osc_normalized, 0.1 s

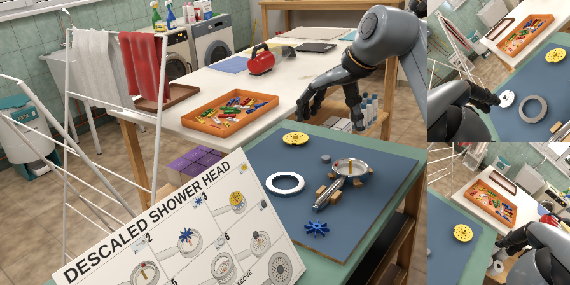R 506 11 313, 0 0 -100, 100 0 0, 96, tips 17 -13 122, 29 106 123, 6 107 125, -18 107 121. L 445 371 286, 0 0 -100, -100 0 0, 96, tips 17 13 122, 29 -106 123, 6 -107 125, -18 -107 121. Base. Camera 40 1001 633, 71 -54 -46, -65 -75 -13

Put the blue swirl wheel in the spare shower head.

[0.000, 0.000, 0.000, 0.000, 0.000, 0.000, -1.00, 0.000, 0.000, 0.000, 0.000, 0.000, 0.000, 0.000, 0.000, 0.000, 0.000, 0.000, 0.000, 0.000, 0.000, 0.000, 0.000, 0.000, 0.000, -0.90, 0.000, 0.000, 0.000, 0.000, 0.000, 0.000, 0.000, 0.137, -0.031, 0.013, 0.144, 0.000, 0.000, 0.000, 0.000]
